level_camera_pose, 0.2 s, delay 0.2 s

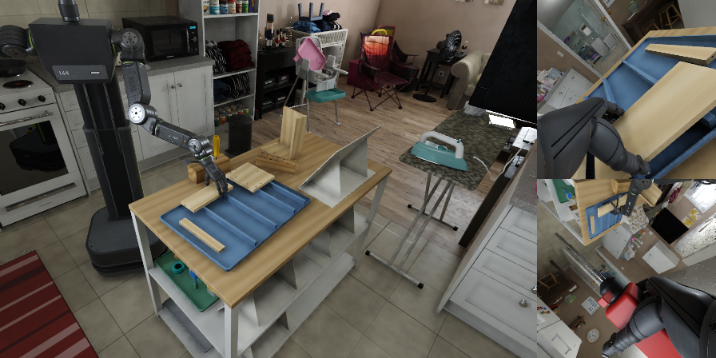R -922 248 870, 33 4 -94, 94 10 34, 31, tips 13 -3 105, 21 44 100, 4 38 100, -12 40 99, -24 48 90. L -175 803 1050, 0 100 0, -78 0 63, 74, tips 14 1 105, 17 -86 105, 3 -85 105, -10 -86 102, -23 -80 89. Base. Camera 1646, 4 57 82, 100 -7 0
R270562467533504406594510534031t500500500i500500500m500500500r500500500l500500500 L456701512500600500422500563074t500500500i500500500m500500500r500500500l500500500 B500500500

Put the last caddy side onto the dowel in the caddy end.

R270562468533505406594510534017t496526502i495487493m501493495r504492494l503494497 L456696512500600500422500563059t502447487i499531501m501516500r500509501
